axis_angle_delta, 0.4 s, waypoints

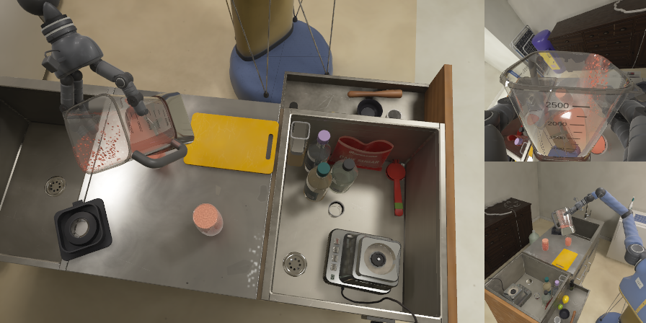R 428 -829 1278, 78 -11 -62, -46 -77 -44, 126, tips 0 -75 177, 15 74 178, -15 72 178. Camera 913 -792 2041, -30 15 -94, 60 80 -6

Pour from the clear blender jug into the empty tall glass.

position: 6.8 -5.5 -2.2; rotation: -0.85 0.29 -0.45 16.1; gripper: 11.1; thumb: 0.0 3.3 0.1; index: 0.0 -3.1 0.2; middle: 0.0 -3.0 0.1
